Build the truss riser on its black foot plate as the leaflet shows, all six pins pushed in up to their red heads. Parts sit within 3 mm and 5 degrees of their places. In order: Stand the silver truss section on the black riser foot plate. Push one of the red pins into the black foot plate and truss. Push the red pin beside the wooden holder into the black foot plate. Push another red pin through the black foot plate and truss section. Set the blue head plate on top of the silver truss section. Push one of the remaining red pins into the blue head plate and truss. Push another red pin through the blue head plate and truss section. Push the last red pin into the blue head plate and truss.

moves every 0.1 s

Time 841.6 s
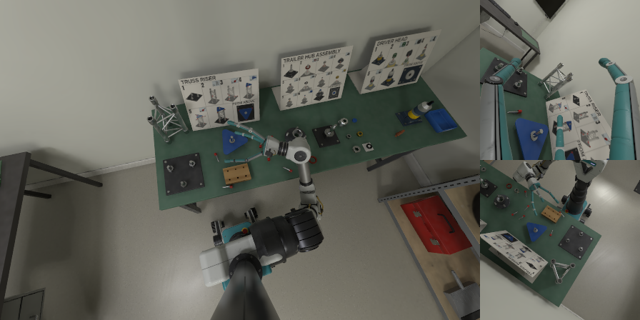C569 R487673339403507525522470593175t500404700i583548700m417548700e583736269

R499499499
R497498500t500506500i495497500m505497500
R493496503t500512500i490494500m510494500
R492495504t500512500i490494500m510494500
Rt500511500i491495500m509495500
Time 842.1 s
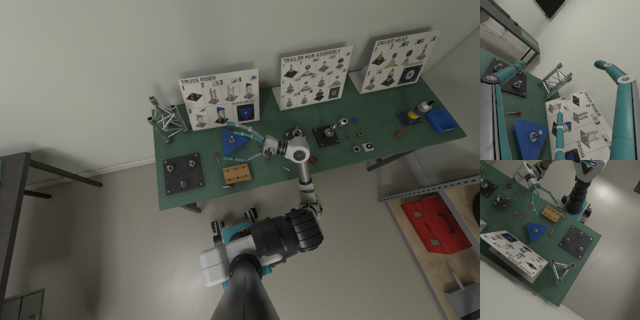C569 R486673340403507525522470593157t500415700i573542700m427542700e583736271

Rt500511500i490495500m510495500
Rt500511500i491495500m509495500
Rt500511500i491495500m509495500
Rt500511500i491494500m509494500
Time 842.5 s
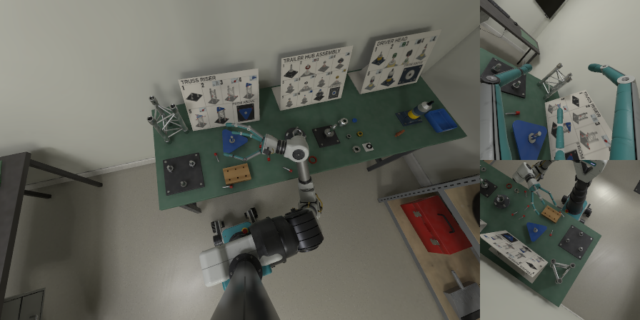C569 R485672340403507525522470593130t500430700i562536700m438536700e583736272

Rt500511500i491494500m509494500
Rt500511500i490494500m510494500
R498498498t500511500i490495500m510495500
R498497497t500511500i490495500m510495500
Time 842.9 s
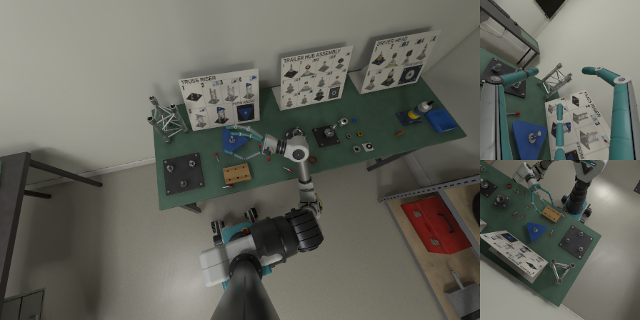C569 R485672340403507525522470593101t500444700i550529700m450529700e583736272

Rt500512500i490494500m510494500
Rt500512500i490494500m510494500
Rt500511500i490494500m510494500
Rt500505500i496498500m504497500
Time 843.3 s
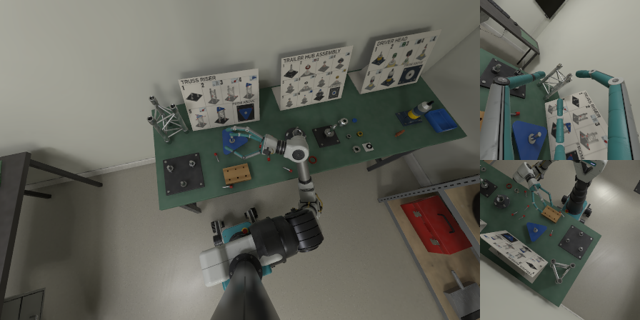C569 R485672340403507525522470593071t500460700i537521700m463521700e583735272

Rt500503500i495497500m505497500
R499498499t500506499i493496499m507496499
R499493498t500501500i498499500m503499500e509491498
R499484498501500500500t500499500i499500500e516479497
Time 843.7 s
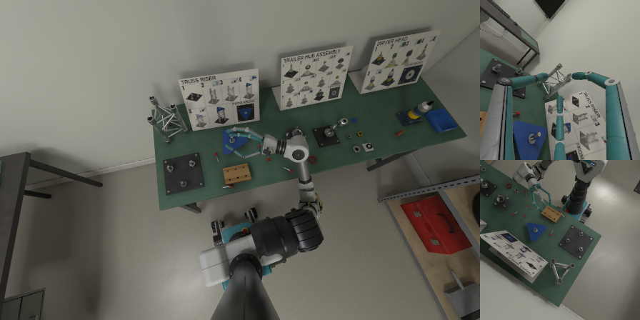C569 R485672340403507525522470593057t500465699i531518699m469518699e583735272

R500474497i502501500e521467498
R500466497e522460501
R499467498e518460501
R499469499e515462499
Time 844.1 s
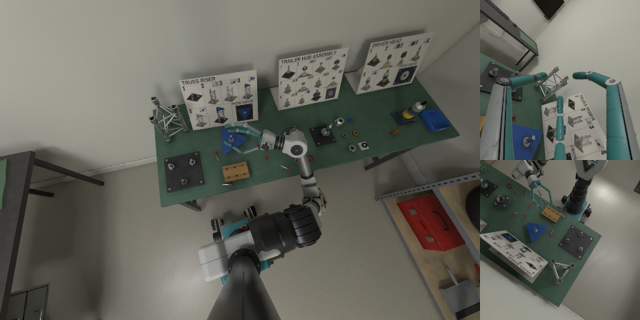C569 R483670345403507525522469593062t500463700i532519699m468519700e588731278

R499471499e512464497
R499472499e512464497
R499475500e511466495
R499482500e509471491
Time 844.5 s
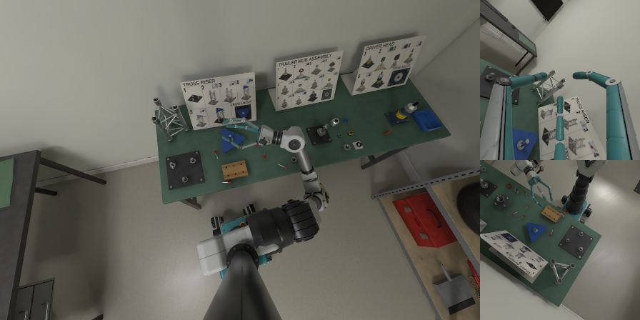C569 R481670350403507525522470593062t500463700i533519699m468519700e590728283

R498491500499500500500e507481492
hold
hold
R499498499
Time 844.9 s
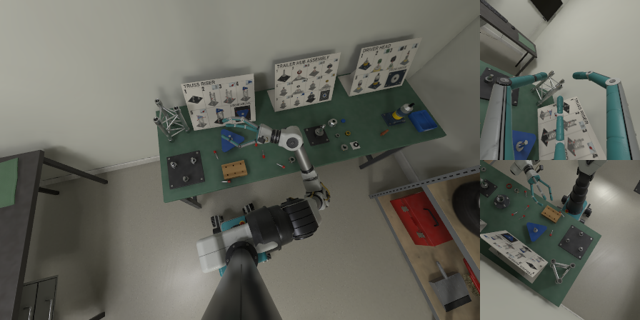C569 R480673353403507525522470593062t500463700i533519699m468519700e591728284

hold
hold
B500503500
B500512500
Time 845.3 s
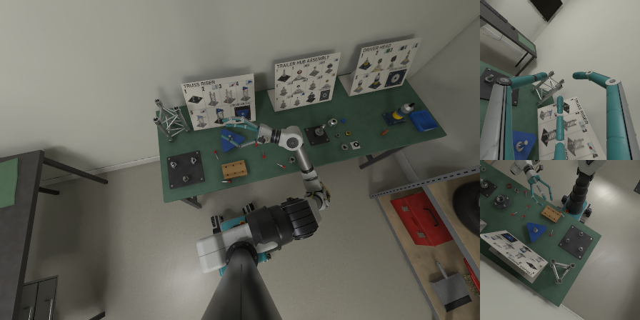C569 R480672352403507525522471593062t500463700i533519699m468519700e591728283

B500525500
B500539500
B499551500
B499560500
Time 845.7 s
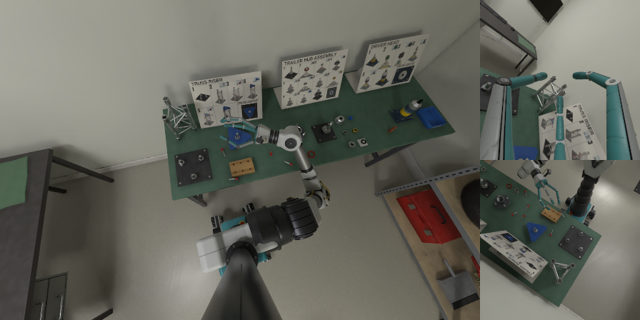C569 R477672351403507525522471593062t500463700i533519699m468519700e590727284

B499565500
B500566500
B500566500
R503499500 B500562500
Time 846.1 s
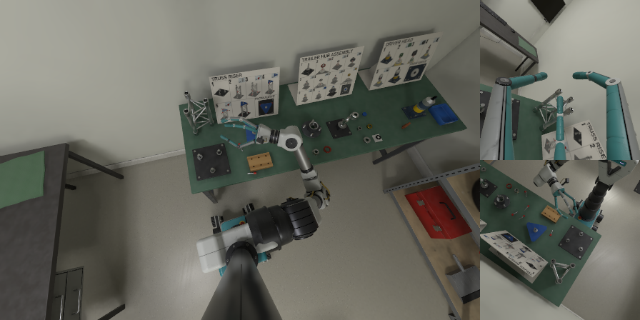C569 R479672352403507525522470593062t500463700i533519699m468519700e594727285

B499556500
B499548500
B499537500
B500524500
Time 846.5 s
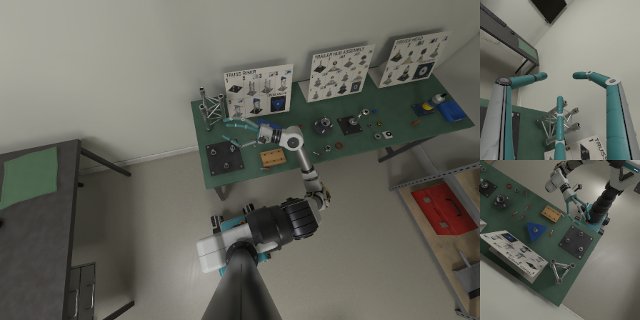C569 R483672353403507525522470593062t500463700i533519699m468519700e596728285

hold
hold
hold
hold
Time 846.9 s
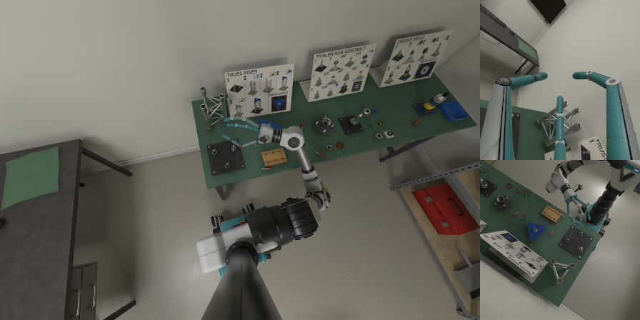C569 R482672353403507525522471593062t500463700i533519699m468519700e592728283

hold
hold
hold
hold
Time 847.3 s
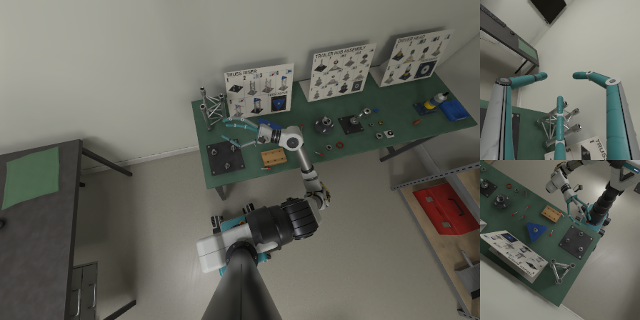C569 R481672352403507525522470593062t500463700i533519699m468519700e591728284

hold
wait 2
R498499499
R496499499499499500500
R492498500498498500500
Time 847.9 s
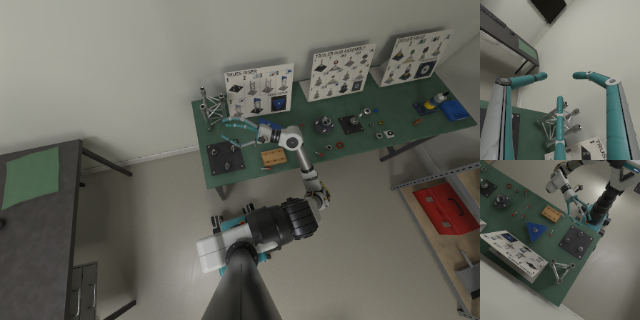C569 R480672353403507524521471593062t500463700i533519699m468519700e591728284

R488498502496496500500
R484498503495495499500e499492520
R480499505493494498500e501488526
R477500506492493498500e500485530
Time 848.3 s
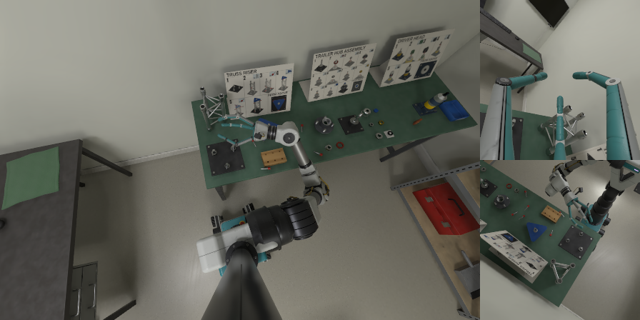C569 R475672354402509518516476596062t500463700i533519699m468519700e590726290

R474501507490493497500e499482534
R472502509489493496500e498479537
R471503510488493494500e498474540
R472506513487494492500e498470541
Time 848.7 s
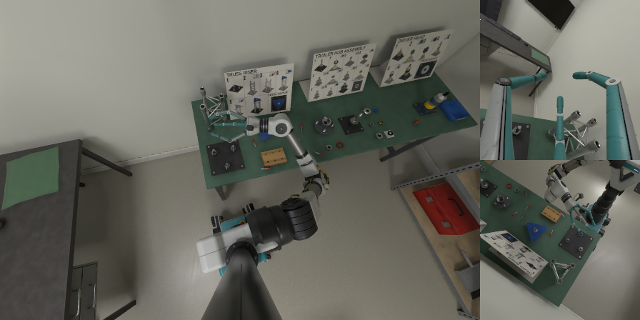C569 R466674356402515509507488599062t500463700i533519699m468519700e590719302

R473508515486495490500e499466542
R476510518486496489500e501462541
R480512522485498487500e502457540
R485514527485500486500e504454537
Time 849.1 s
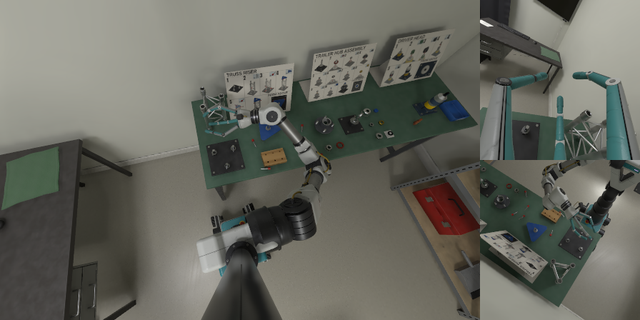C569 R459678362404528501502504600062t500463700i533519699m468519700e589708315

R491515531485503485500e505451533
R498516536486506485500e507450529
R505514540486509485500e508449525
R513513544486511485500e510449520
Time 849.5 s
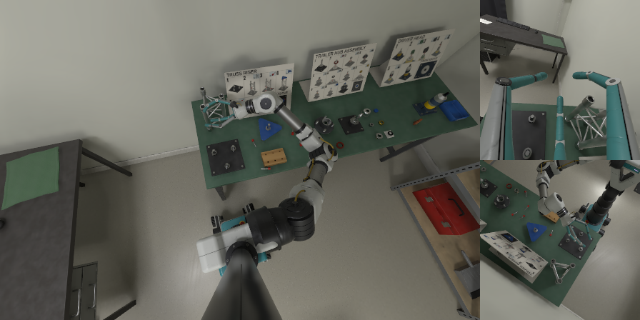C569 R459684373410543501510519598062t500463700i533519699m468519700e591692326

R520511546487513485500e510450516
R527509548488515486500e511451512
R532506548489516487500e512454508
R537503548490517489500e512457505
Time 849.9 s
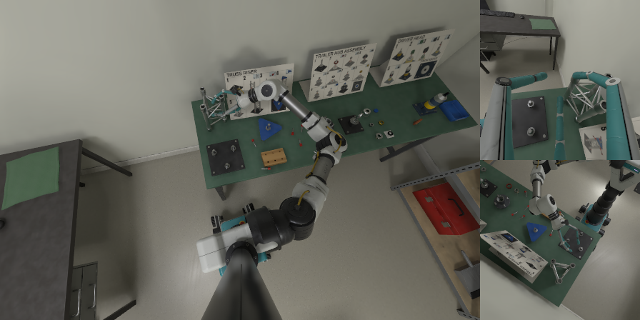C569 R468689389418556507528530591062t500463700i533519699m468519700e593676330

R540500546491517490500e512461502
R541498543492518492500e512465499
R541497538493517493500e511469498
R539495534494516494500e511472496
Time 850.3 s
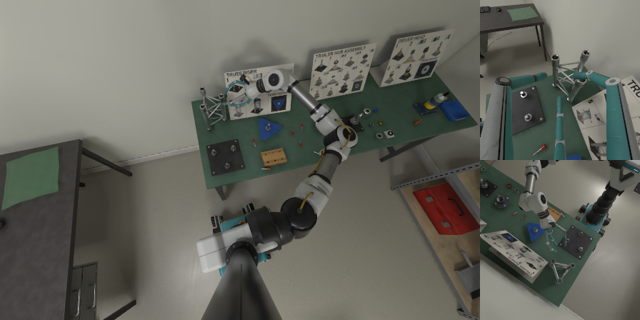C569 R482689404425564516547535581062t500463700i533519699m468519700e597665331

R535495529495514495500e509478496
R530494524496511497500e507481497
R524495517497509498500
R517495512498506498500
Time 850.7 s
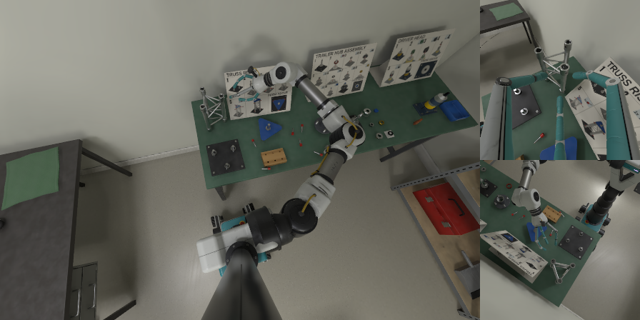C569 R492688412429567522558537573062t500463700i533519699m468519700e599657329

R510497506499504499500
R504498502
hold
hold
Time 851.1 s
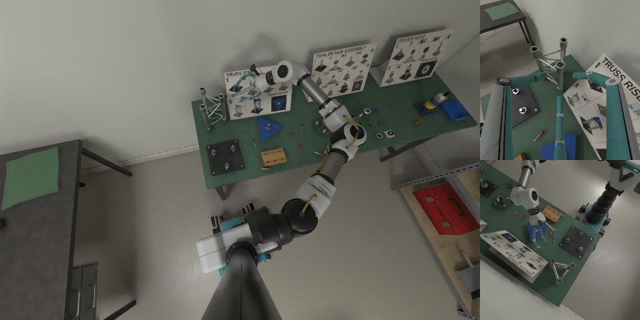C569 R494688413430568523560537571062t500463700i533519699m468519700e600656329

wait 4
R498498498
hold
hold
hold
R496501499t500502500i498499500m502498500
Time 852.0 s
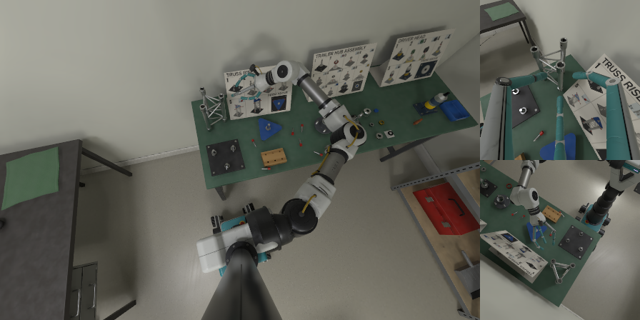C569 R493688413430568523560537571062t500463700i533519699m468519700e600656329

R492505501t500505500i496498500m505497500
R486511503t500505500
R481516505t500505500i496498500m505497500
R477520506t500501500i499500500m501499500
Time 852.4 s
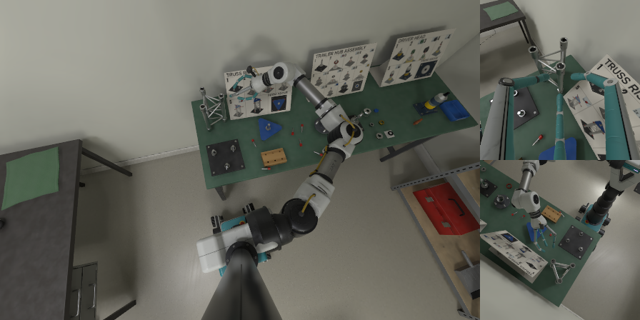C569 R489692415430568523559537571050t500469700i528516699m474515700e598658331

R475521506t500508498i490494498m511494497
R474522506t500502500i498499500m501500500
R475522507501501499500t500505499i494496499m506497499
R475522507t500497501i503501501m495503501
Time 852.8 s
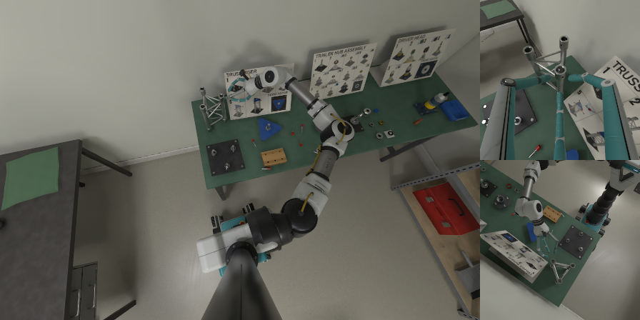C569 R482699417431568523560537571039t500473699i523513699m479513699e592660334

R476521506
R478519505
R481517504
R483514504
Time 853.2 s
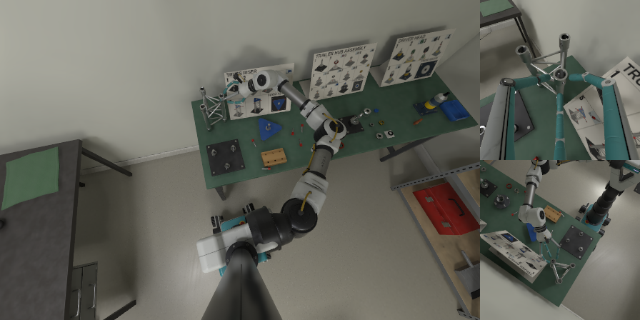C569 R475705419431568523560536571046t500470699i525514699m475515699e587663337

R485512503
R489509502
R492506500500500500500
R496503500
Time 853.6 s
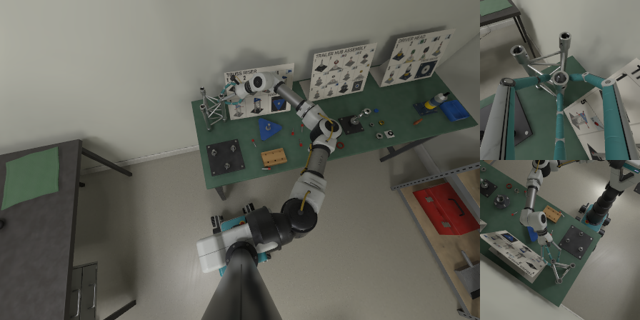C569 R472709420431568524560536571046t500470699i525514699m475515699e584665339

hold
R498499499
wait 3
Rt500505500i496498500m504498500
hold
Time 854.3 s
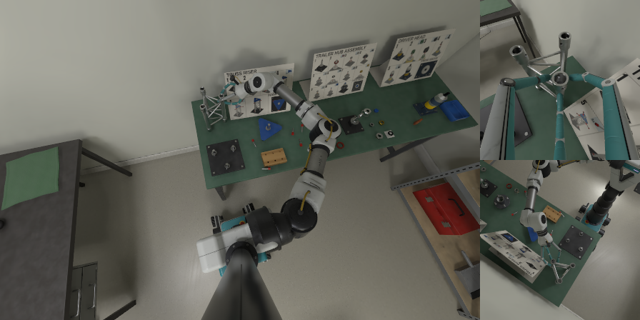C569 R472709421431568524560536571044t500472700i525514699m475515699e583665339

Rt500505500i496498500m504498500
Rt500505500i496498500m504497500
Rt500505500i496498500m499500500
Rt500505500i496498500
Rt500506498i492495497m509495497
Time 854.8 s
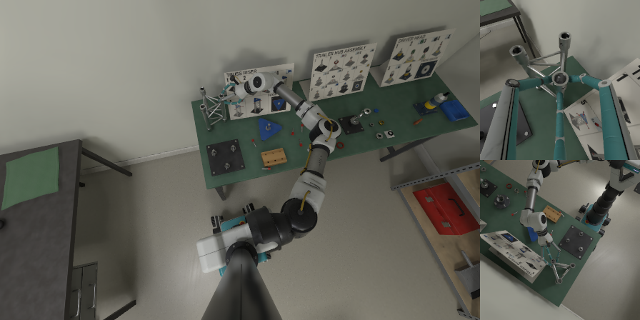C569 R471709421431568524560536571034t500479700i520512700m477513699e583665339

Rt500518493i477486490m527485490
Rt500524490i469481486m534481486
Rt500524491m532482488
Rm529483489
Rt500526490i469479485m529482488
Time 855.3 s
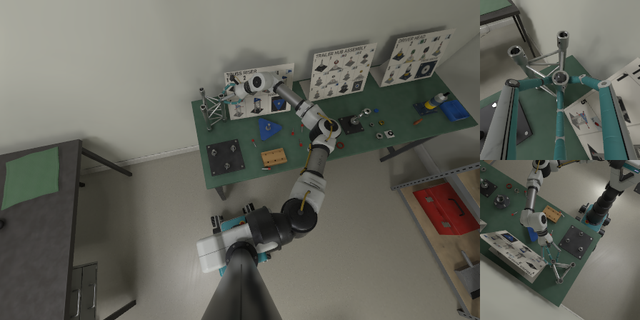C569 R472709421432569523561536571029t500480699i517512699m482511697e583665339

hold
Rm528482489
Ri470478485
hold
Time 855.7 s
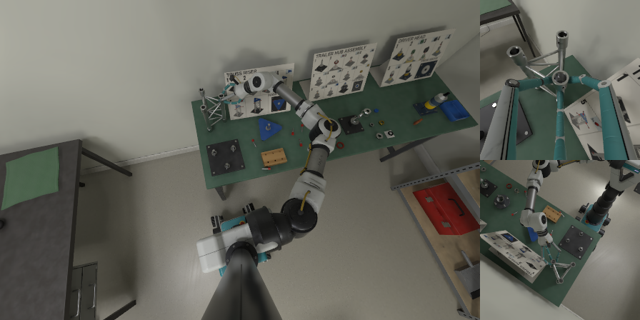C569 R472709421432569523561536571028t500480699i517512699m482511697e583665339

hold
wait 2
R500497498i470477485
hold
hold
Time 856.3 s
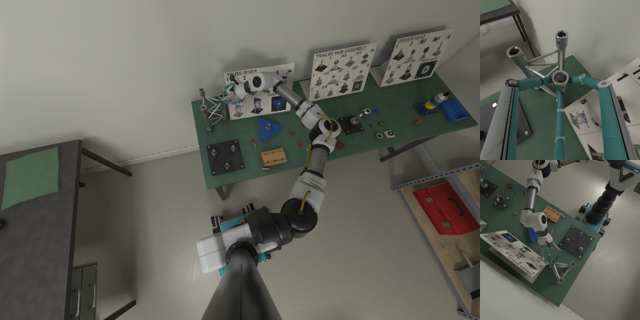C569 R472709421432569523561536571028t500480699i518511699m483511697e583665339

R499492499
R499485498500499501500i470476484m526483490e500496500
R500473495500497501500e501489501
R502463490500495500500t500529488i464474481m528480488
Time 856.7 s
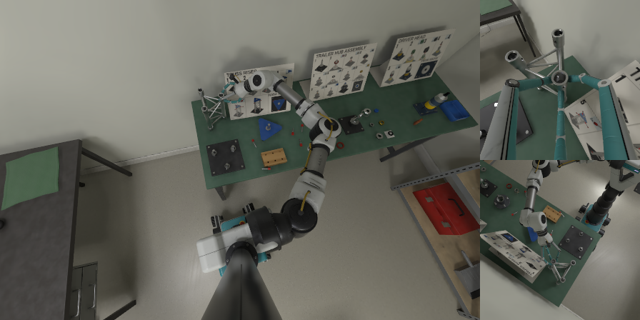C569 R472707420432570522560536571028t500480699i520510699m486512697e583663339

R505456481501492500500t500533486i459473477m529476486
R508456472500489500500t500535485i456473475m529474485
R511460462500487500500t500534485
R514465453499484500500
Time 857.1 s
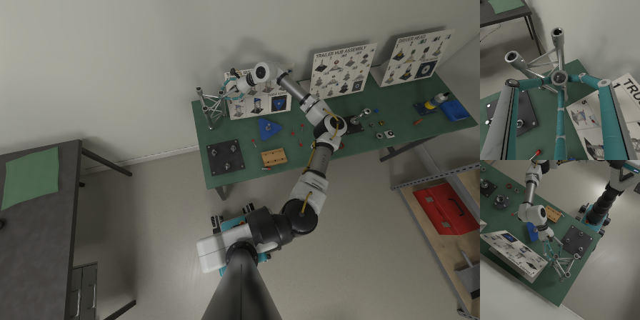C569 R474694413431570516553535577027t500480699i520510699m486511697e586658338

R516471443499482499500
R518475435499480500500
R519479432499480501500
R520482431499480501500e528499481
